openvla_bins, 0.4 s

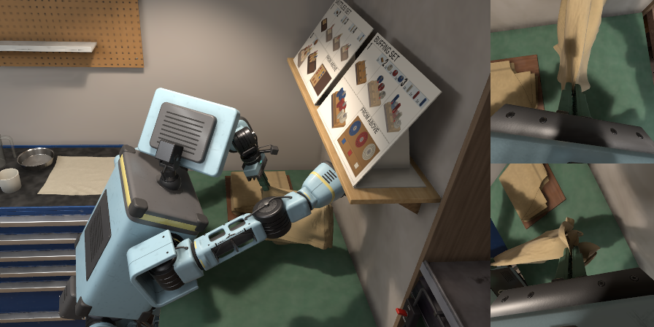R 292 122 1507, -20 58 79, 94 34 0, 4. L 75 82 1541, 40 78 48, -27 60 -75, 5. Base. Camera 1241, 4 -83 -56

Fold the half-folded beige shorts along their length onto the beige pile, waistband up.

128 128 128 128 128 128 4 128 128 128 128 128 128 15 128 128 128
